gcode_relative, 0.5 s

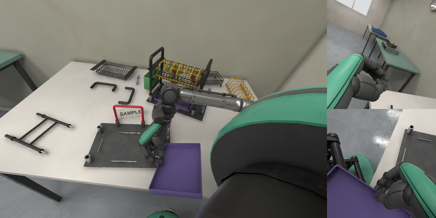R 251 -192 125, -63 1 -77, 58 67 -47, 0, tips 15 39 124, 23 53 125, 7 52 125, -10 40 61, -20 38 55. L 505 298 307, 82 -43 -37, -52 -83 -19, 0, tips 16 -45 121, 24 -54 125, 6 -52 124, -9 -40 58, -21 -37 54. Base. Head -40 40. Camera 111 -55 555, 51 -49 -70, -64 -77 7

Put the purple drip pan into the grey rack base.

T1 G91 G1 X4.3 Y32.2 Z1.1 A1.7 B-4.5 C19.7 S0.0
